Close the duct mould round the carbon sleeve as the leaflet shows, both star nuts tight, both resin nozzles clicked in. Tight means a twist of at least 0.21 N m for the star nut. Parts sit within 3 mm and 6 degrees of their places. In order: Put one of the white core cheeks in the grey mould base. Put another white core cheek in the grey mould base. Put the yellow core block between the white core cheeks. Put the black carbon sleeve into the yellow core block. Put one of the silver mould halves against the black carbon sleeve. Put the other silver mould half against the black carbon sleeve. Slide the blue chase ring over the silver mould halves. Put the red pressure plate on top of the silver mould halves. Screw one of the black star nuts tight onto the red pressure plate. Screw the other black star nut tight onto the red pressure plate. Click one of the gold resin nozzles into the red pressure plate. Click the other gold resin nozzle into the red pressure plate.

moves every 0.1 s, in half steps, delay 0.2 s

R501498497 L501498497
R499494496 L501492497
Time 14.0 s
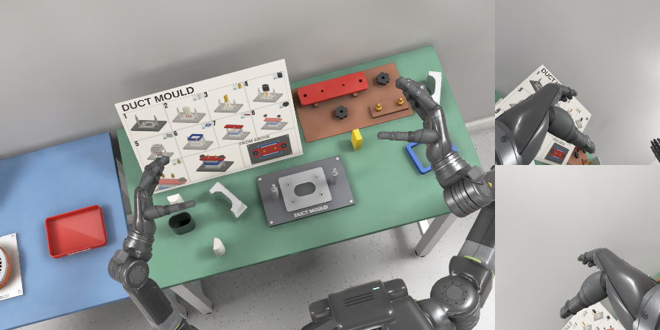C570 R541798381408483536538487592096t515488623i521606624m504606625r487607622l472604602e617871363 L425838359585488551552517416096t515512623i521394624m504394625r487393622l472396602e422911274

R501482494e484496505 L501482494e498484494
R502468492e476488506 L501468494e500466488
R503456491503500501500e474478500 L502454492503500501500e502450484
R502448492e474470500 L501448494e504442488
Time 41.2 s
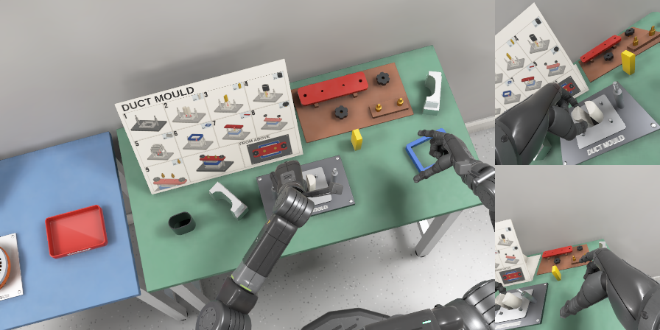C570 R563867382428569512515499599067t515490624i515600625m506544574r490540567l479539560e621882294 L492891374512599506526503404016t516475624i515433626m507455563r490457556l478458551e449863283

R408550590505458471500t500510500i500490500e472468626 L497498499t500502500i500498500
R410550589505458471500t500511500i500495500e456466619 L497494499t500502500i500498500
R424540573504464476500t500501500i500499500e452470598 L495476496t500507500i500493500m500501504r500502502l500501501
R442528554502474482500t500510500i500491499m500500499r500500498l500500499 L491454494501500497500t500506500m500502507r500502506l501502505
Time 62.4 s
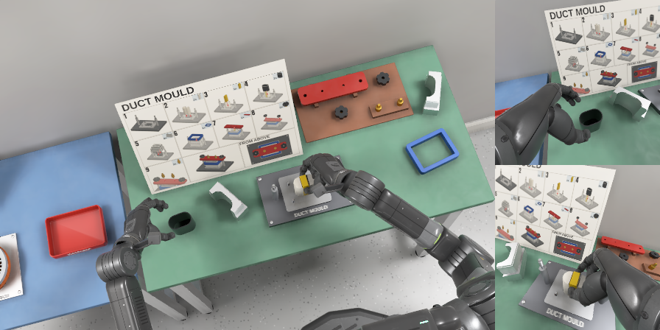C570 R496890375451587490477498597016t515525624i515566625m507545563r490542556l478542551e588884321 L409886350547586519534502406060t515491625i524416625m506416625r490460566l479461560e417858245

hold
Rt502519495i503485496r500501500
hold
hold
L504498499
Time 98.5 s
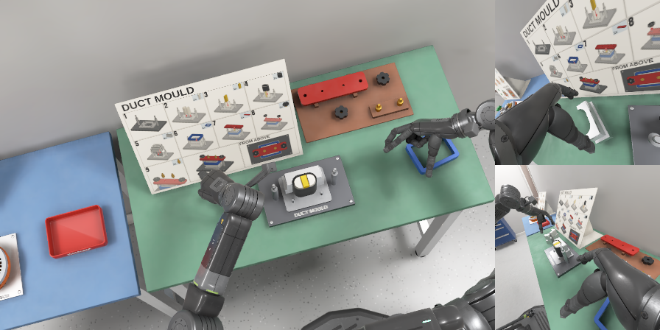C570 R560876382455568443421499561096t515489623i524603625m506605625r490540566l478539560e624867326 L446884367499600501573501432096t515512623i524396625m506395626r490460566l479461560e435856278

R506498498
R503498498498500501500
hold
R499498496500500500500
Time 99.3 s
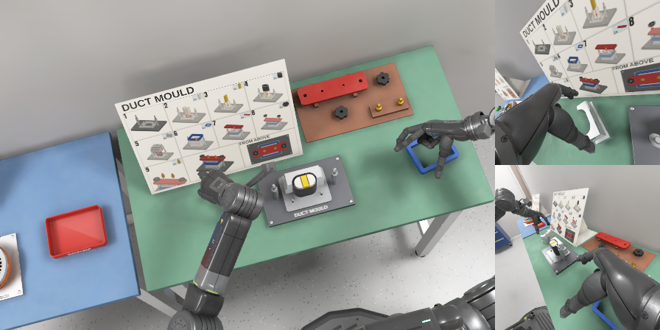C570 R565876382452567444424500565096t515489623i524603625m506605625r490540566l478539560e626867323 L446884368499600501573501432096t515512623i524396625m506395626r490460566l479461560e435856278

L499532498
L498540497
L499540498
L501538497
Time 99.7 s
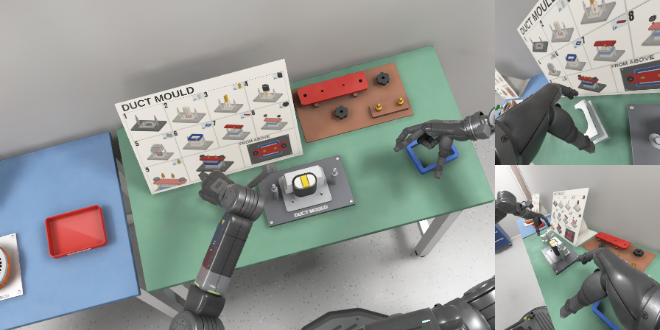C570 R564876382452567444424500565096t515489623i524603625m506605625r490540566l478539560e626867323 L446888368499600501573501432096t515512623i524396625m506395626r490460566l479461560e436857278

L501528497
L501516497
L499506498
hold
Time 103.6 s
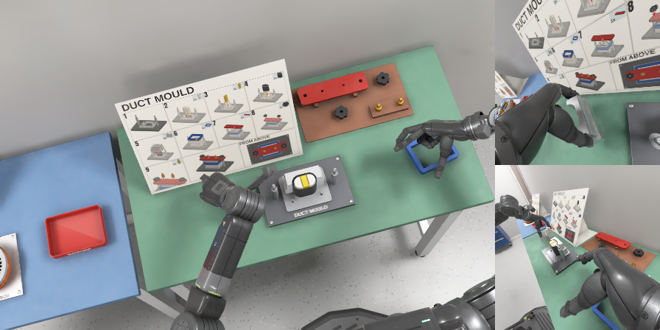C570 R564876382452567444424500565096t515489623i524603625m506605625r490540566l478539560e626867323 L446890367499600501573501432087t514504625i524401626m506403626r490458560l478460554e436858277

Lt500474502m500517499
Lt501472501i500511502m500518499
L505494490500506500500
L516492477500518500500t501470501i499512502m500519498r499500499l500500499
L533490459502536499500
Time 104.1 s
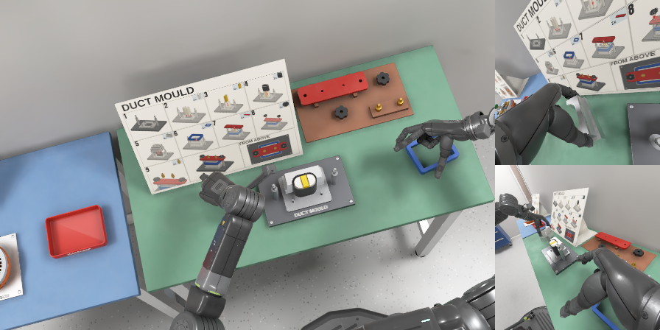C570 R564876382452567444424500565096t515489623i524603625m506605625r490540566l478539560e626867323 L446889368499600501573501432086t514503625i524402626m506403626r490458558l479459553e436857277

L550488441502554499500t501468500i499513502m500521498
L562486431501568497500t501467500i499514502r500499499
L569484429501574497500t501465500m500522498l500499499e456498443
L571482437501576497500e460490452
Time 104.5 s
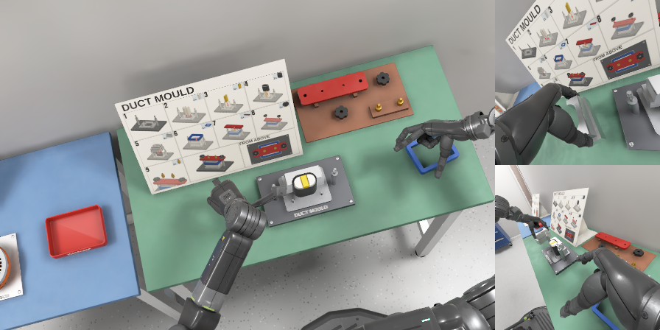C570 R564876382452567444424500565096t515489623i524603625m506605625r490540566l478539560e626867323 L453888360499600502552502415086t514503625i524402626m506403626r490458558l478459552e431859271

L572484449501576497500t502463499i499515502m499523497r500500499e468486466
L572482460501576497500e478484481
L571484473501576497500e486484497
L571484488499576496500e495482518
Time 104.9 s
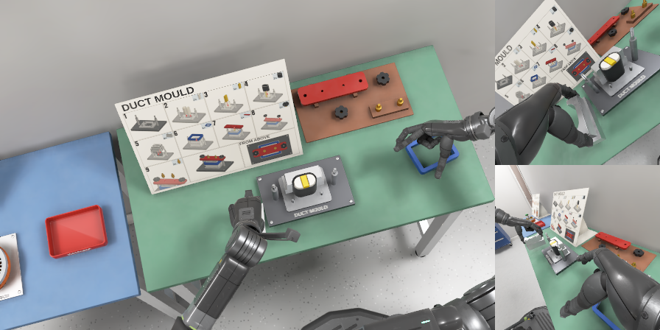C570 R564876382452567444424500565096t515489623i524603625m506605625r490540566l478539560e626867323 L468886348501600502504502400085t514503625i524403626m506404626r490457557l478458551e424859261

L572484504499578496500e505478537
L573482524499578496500
L572480541501576494500
L570482552501576494500
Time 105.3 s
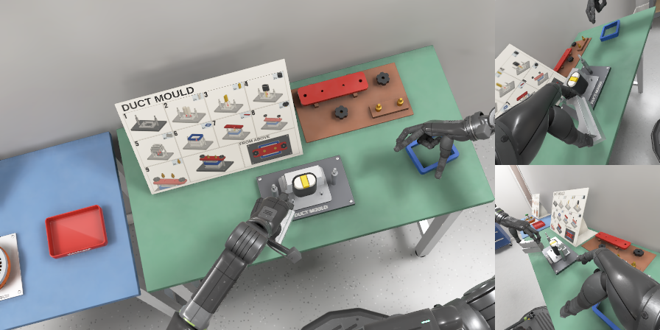C570 R564876382452567444424500565096t515489623i524603625m506605625r490540566l478539560e626867323 L482883347503600500454502411085t515503625i523403626m506404626r490457556l478458551e422855263

L568486556501574497500
L554492553501566497500
L534500549501554497500
L512508540501540497500
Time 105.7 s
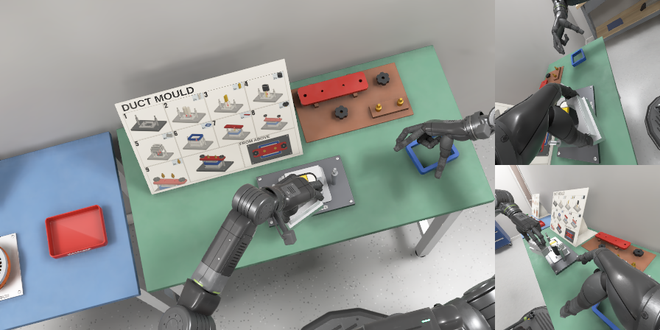C570 R564876382452567444424500565096t515489623i524603625m506605625r490540566l478539560e626867323 L496881357505600498416503446085t515503625i523403626m506404626r490457556l478458551e431850280

L500510529502528499500
L495508518502518499500
L495506510500510500500
L497502507501506502500t500463500i499514502m501523498r500499499
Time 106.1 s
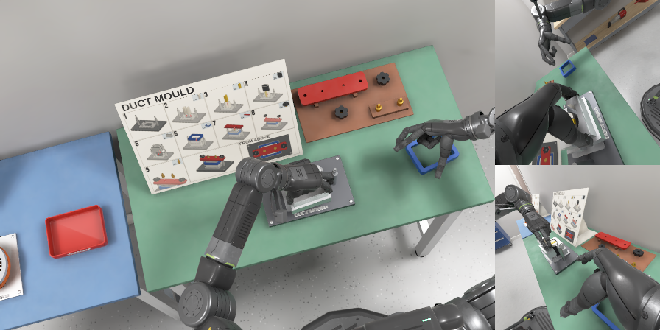C570 R564876382452567444424500565096t515489623i524603625m506605625r490540566l478539560e626867323 L498884365505600496405504469085t515503625i523403626m506404626r490457556l478458551e442846291

L498500504501504502500
hold
L500496500500502500500
hold
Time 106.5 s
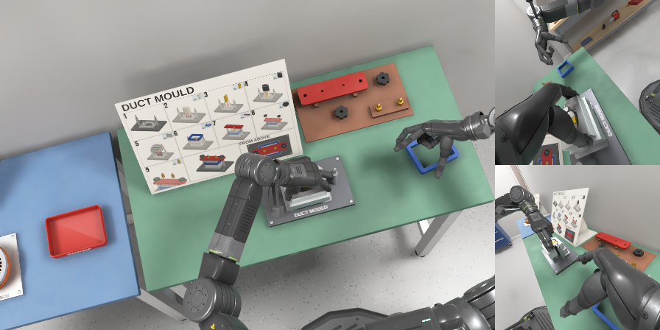C570 R564876382452567444424500565096t515489623i524603625m506605625r490540566l478539560e626867323 L498885367505600496404503473085t514503625i523403626m507404626r490457556l478458551e445845293

hold
hold
L497496499
L497498502500498500500
L496498505t502463500m499523498
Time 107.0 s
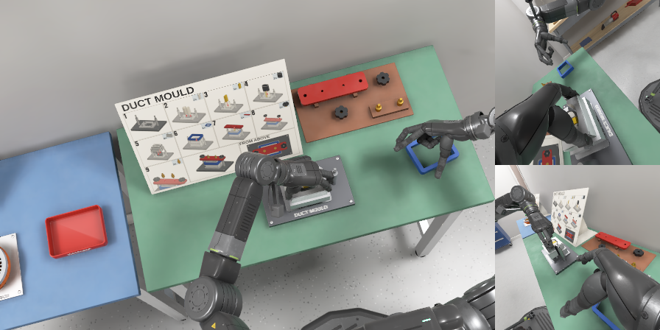C570 R564876382452567444424500565096t515489623i524603625m506605625r490540566l478539560e626867323 L498885367505600496404503474085t514503625i524403626m507404626r490457556l478458551e446845294

L497496507
L497496507
L497496507
L498498504
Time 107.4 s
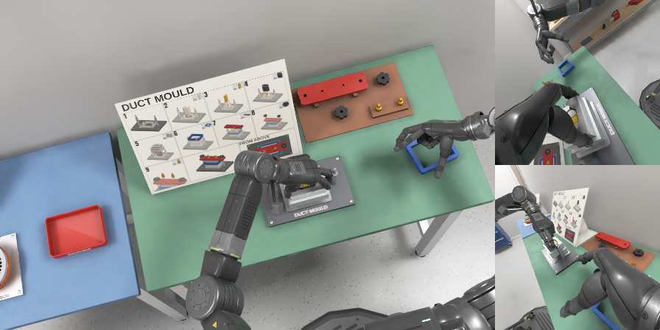C570 R564876382452567444424500565096t515489623i524603625m506605625r490540566l478539560e626867323 L497886369505600496404503473085t514503625i523403626m506404626r490457556l478458551e447845294

L498498501
L499498498
L499500498
L499502498
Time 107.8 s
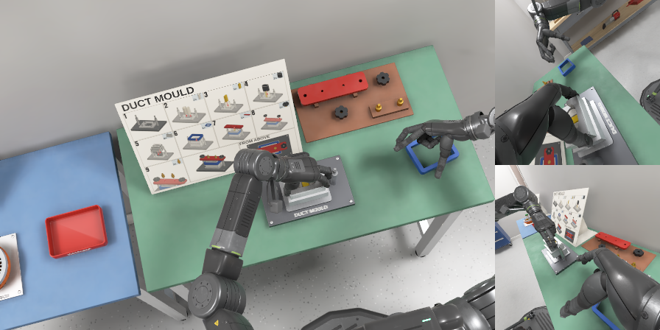C570 R564876382452567444424500565096t515489623i524603625m506605625r490540566l478539560e626867323 L497886370505600496404503473085t514503625i523403626m506404626r490457556l478458551e448844295

L498504497
L499506496t503463500
L499508496
L501512497
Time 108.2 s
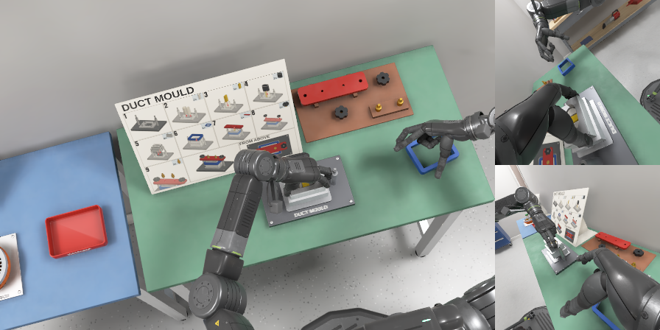C570 R564876382452567444424500565096t515489623i524603625m506605625r490540566l478539560e626867323 L497888370505600496404503473085t514503625i523403626m506404626r490457556l478458551e448845295

L499512498
hold
L498500497
hold
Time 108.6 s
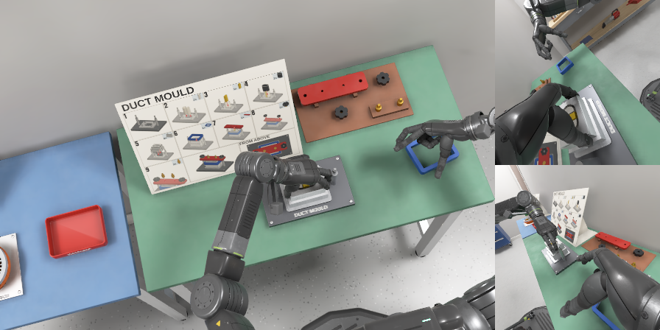C570 R564876382452567444424500565096t515489623i524603625m506605625r490540566l478539560e626867323 L497891370505600495404503473085t514503625i523403626m506404626r490457556l478458551e449846295

hold
R509506506506506491500t500499500i500502499 Lt502472501i499510502m500518499
R520516516514514481500 Lt500491501i500503501m500506500
R534532530526524466500 Lt500501500i500500501m500499500
R542542539535532455500e528496470 L501496497t500501500i500500501m500499500
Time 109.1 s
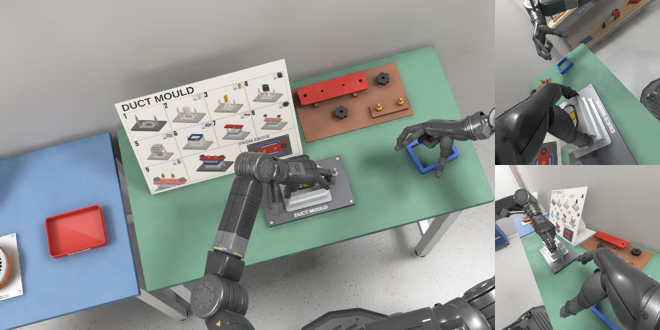C570 R566877383453570446425501567096t515488623i524602625m506605625r490540566l478539560e627867323 L497891370505600496404504473086t514503625i523402626m506404626r490457556l478458551e449846295

R549550547541538449500 L501496497500500500500t500501500i500501500m500498500
R549552547541538449500 L498492497t500501500i499500500m500498500
R543544541534532457500 L497474499t500502500i500498500m500496500
R531532530526524466500 L496452501499496498500i500498500m500497500
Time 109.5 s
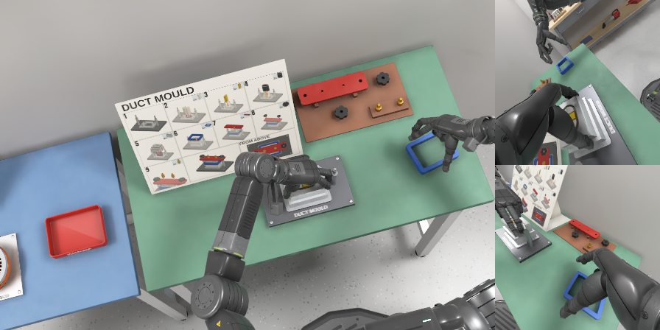C570 R575887393468591474442503582096t515488623i523601626m506605625r490540566l478539560e632865318 L497891370505600496404504473091t514507624i523400626m506401626r490457556l478458551e449846295

R519520519519516478500 L490426499492482495500t501502500i500499500m500496500r500501502l500501501
R511512510511510488500 L477416494482464490500t501502500m500497500r500502503l501502503e464470492
R504504502506504494500 L441436483478448481500i500498499r500502507l501503504
R502500499502502496500 L407470470478440474500m500498499r500500505l501501505
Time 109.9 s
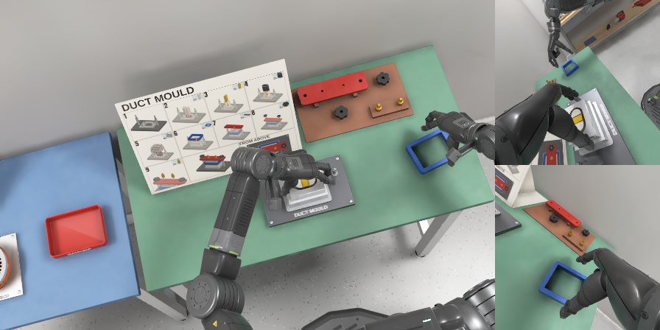C570 R581894399485599493456499590096t515488623i523601626m506605625r490540566l478539560e634865314 L496880370507599493406505466096t514509624i523398625m506397626r490457557l478459552e447843295

L382496462479436468500t500501500i501497499r500501503l500501504
L376502459480434465500t500501500r500500502l500500503
R499498498 L379504457480436465500r500500502
L379504457478436466500r500500502l501500502
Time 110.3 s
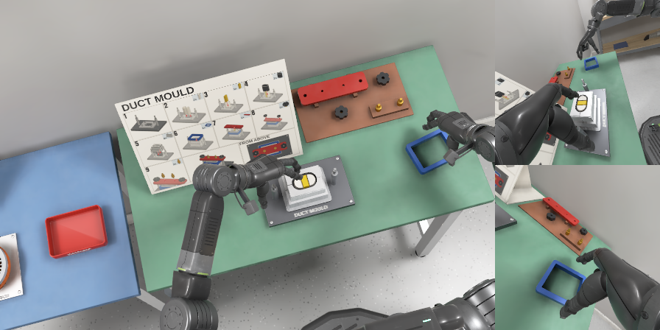C570 R582894400487599495457499590096t515488623i523601626m506605625r490540566l478539560e634866314 L479874364530594486429512431096t515511623i523399626m506395625r490459562l478461557e433845284

L381502456478436466500r500500502e445518400
L379504457481436467500e451512398
L383504456481438467500r500501501e458508403
L387504459482440469500r500501501
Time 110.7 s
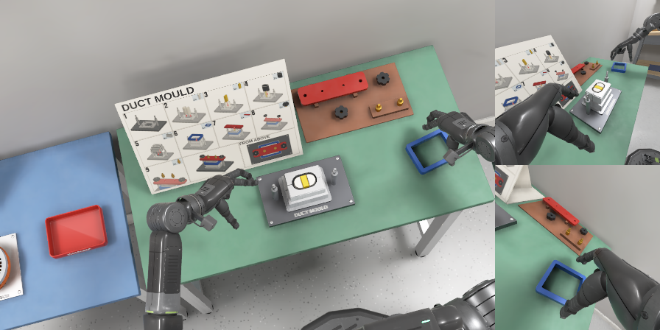C570 R582894400487599495457499590096t515488623i523601626m506605625r490540566l478539560e634866314 L456875357556583493469512406096t515511623i524398625m506395625r490459565l479461559e421852264

L409502466484452475500
L435500473488464482500
L460502483492478488500
L477502491496488493500
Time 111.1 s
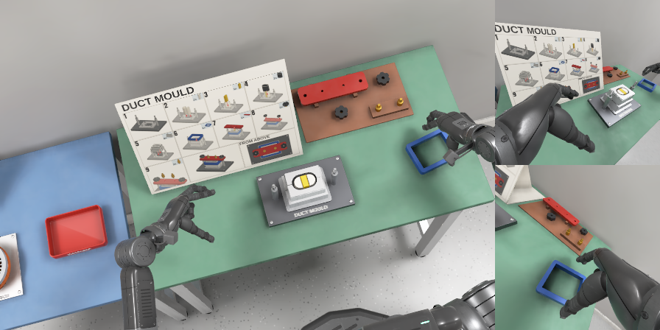C570 R582894400487599495457499590096t515488623i523601626m506605625r490540566l478539560e634866314 L437875350571570508507503400096t515511623i524398625m506395625r490460566l479461559e414853247

L488500496498494497500
hold
hold
L499498498
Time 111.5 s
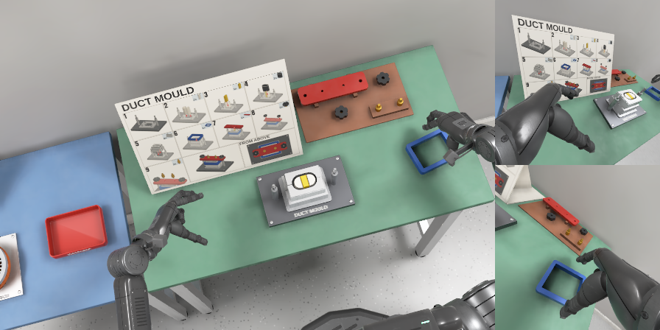C570 R582894400487599495457499590096t515488623i523601626m506605625r490540566l478539560e634866314 L432875348573567512517500401096t515511623i524398625m506395625r490460566l479461559e413853242

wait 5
R497498499 L500498500
hold
hold
hold
R498512497
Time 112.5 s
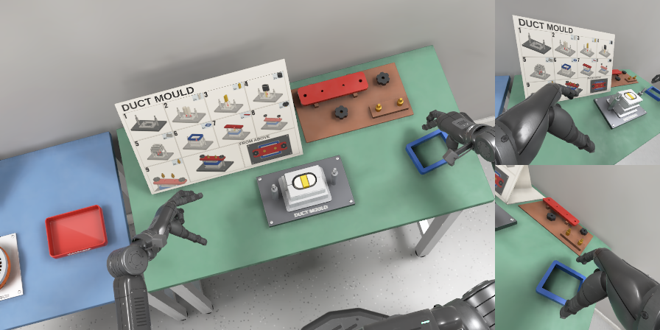C570 R581894400487599495457499590096t515488623i523601626m506605625r490540566l478539560e634866314 L432875348573567512516500401096t515511623i524398625m506395625r490460566l479461559e413853242

R495528496
R493540497
R492540498
R492540498
R493534497
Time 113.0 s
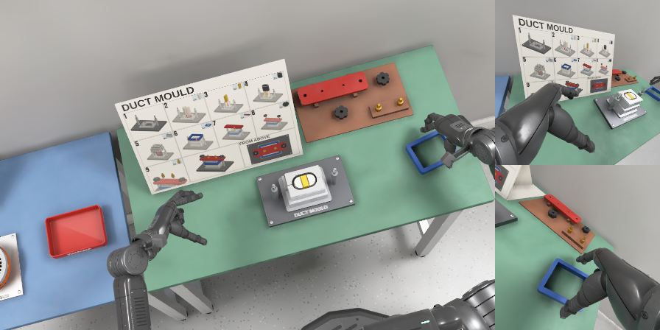C570 R581899400487599495457499590096t515488623i523601626m506605625r490540566l478539560e633868313 L432875348573567512516500401096t515511623i524398625m506395625r490460566l479461559e413853242

R496522498
R498512497
R499504498
hold
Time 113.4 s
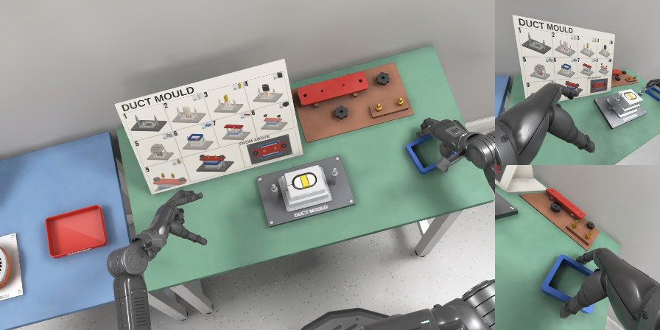C570 R580906399487599495457499590096t515488623i523601626m506605625r490540566l478539560e631870311 L432875349573567512516500401096t515511623i524398625m506395625r490460566l479461559e413853242

Ri500505498
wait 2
Rt500504501i500498500m501495500
Ri501498500
Rt500506501i501500500
Rt500507501i501505499m500495500
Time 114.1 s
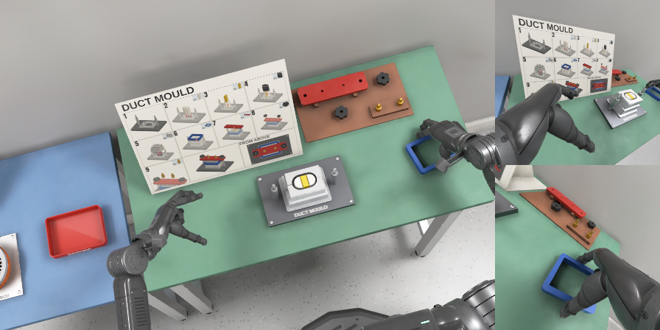C570 R579907399487599495457499590096t515489623i523601626m506605625r490540566l478539560e631870311 L432875348573567512516500401096t515511623i524398625m506395625r490460566l479461559e413853242

Rt500501500m500495500
Rm500495500
Rm500495500
R500498500m500495500
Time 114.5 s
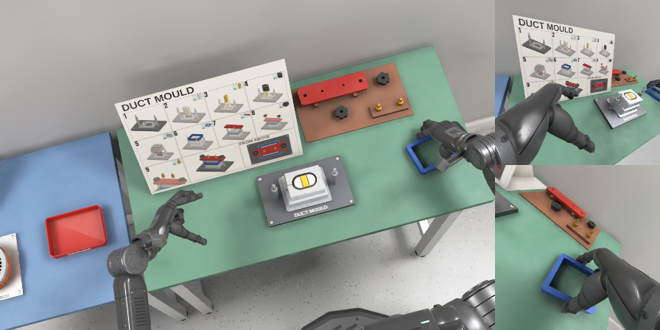C570 R579907399487599495457499590090t515494624i524602626m507598625r490540566l478539560e631870311 L432875348573567512516500401096t515511623i524398625m506395625r490460566l479461559e413853242

Rt500507501i499497501m500498500
Rt500519502i499491502m500493500r500500498l501500498
Rt500530502i499486503m499487499r500500497
Rt500531501i499486502m499485499l501501497
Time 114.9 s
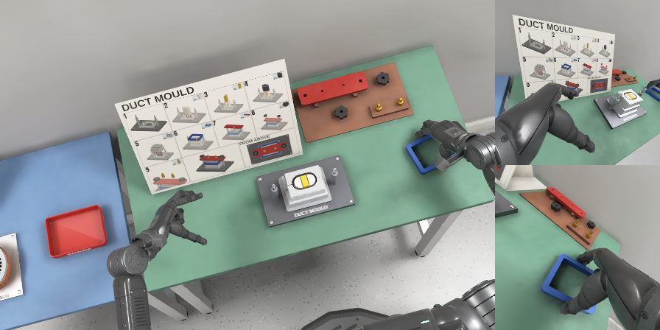C570 R579907400487599495457499590091t515493624i524603625m507595625r490540566l478539560e631870311 L432875349573567512516500401096t515511623i524398625m506395625r490460566l479461559e413853242

Rt500530500m499482499r500500497
Rr500500497l501500498
R500494500l500500498
R500490500r500500497l500500498
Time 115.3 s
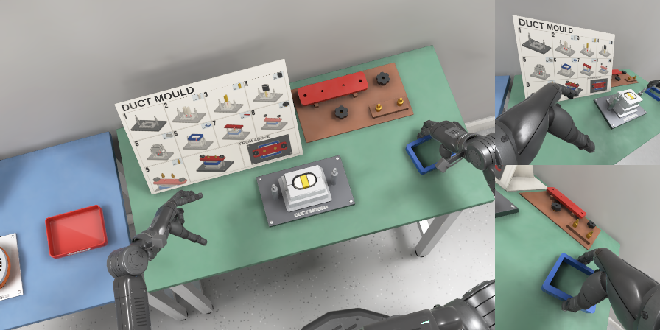C570 R580907399487599495457499590083t515498625i523596627m506595625r490540562l479540556e631870311 L432875348573567512516500401096t515511623i524398625m506395625r490460566l479461559e413853242

R500480500
R500468500m500482498r500501497l500501498
R499460498
R498458497
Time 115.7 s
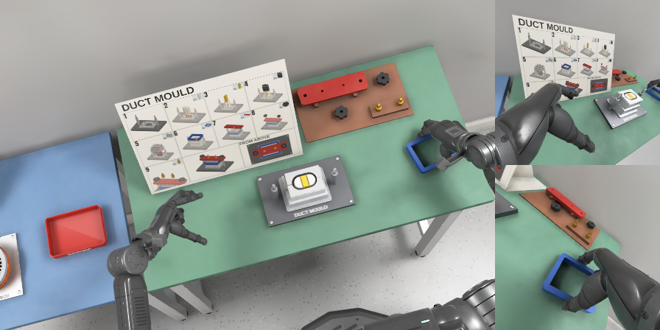C570 R580905400487599495457499590083t515498625i523596627m506595625r490540559l479540554e631870311 L432875349573567512516500401096t515511623i524398625m506395625r490460566l479461559e413853242

R498470497r499501498l500501498
hold
R501494497
Rr500502499
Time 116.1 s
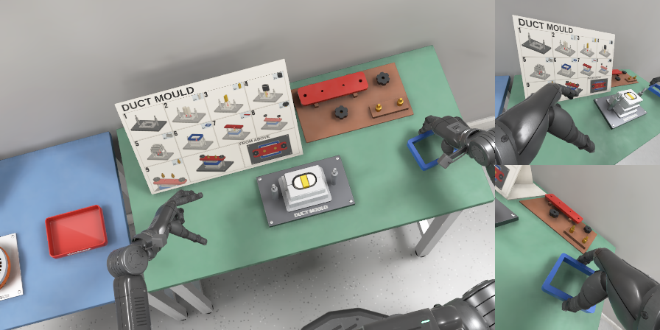C570 R579900399487599495457499590083t515498625i523596627m506595625r490541557l478541552e632868313 L432875349573567512516500401096t515511623i524398625m506395625r490460566l479461559e413853242

hold
R499482498500502500500
R499460498
R482434495500504500500
R454416484500506500500
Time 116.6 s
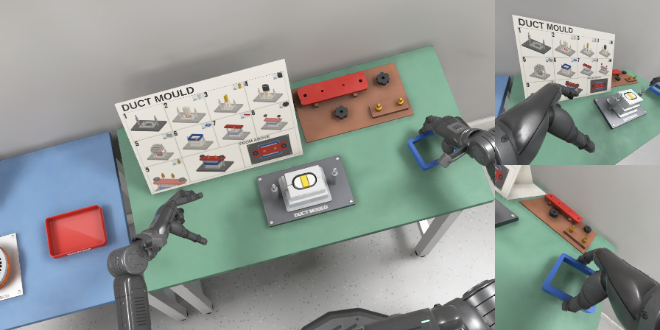C570 R580899399487599495458499591083t515498625i523596627m506595625r490543556l478542551e632868313 L432875349573567512516500401096t515511623i524398625m506395625r490460566l479461559e413853242

R419418474502506499500
R389434465501506497500e457508547
R371452460499506498500
R364458460500506500500
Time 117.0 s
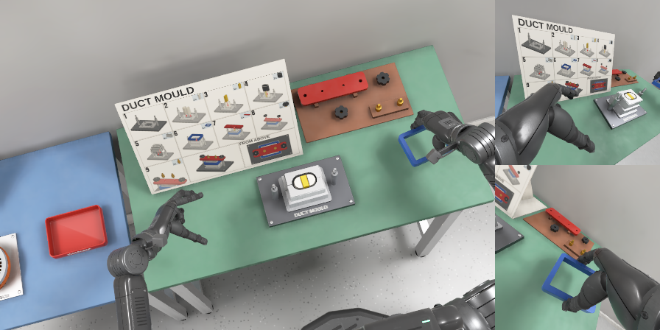C570 R569885396487599496461499592083t515498625i523596627m506595625r490543556l478542551e631866318 L432875349573567512516500401096t515511623i524398625m506395625r490460566l479461559e413853242

R367460460500506500500 L499500498
R367460460500506500500
R370458461500506500500
R368458459501506502500
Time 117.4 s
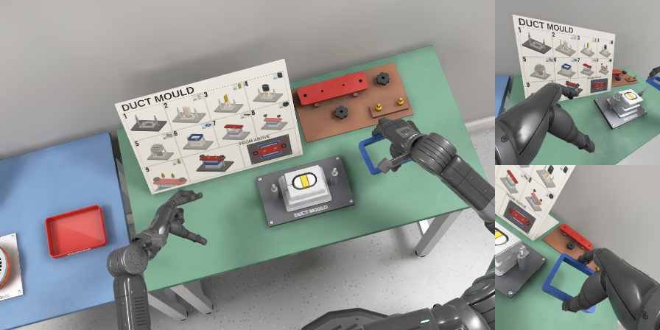C570 R543878389488599496465499594083t515498625i523596627m506595625r490543556l478542551e617869329 L432876349573567512516500401096t515511623i524398625m506395625r490460566l479461559e413852242

R369458456501506502500
R367460457500508500500
R372472461500508500500
R383498464500506500500
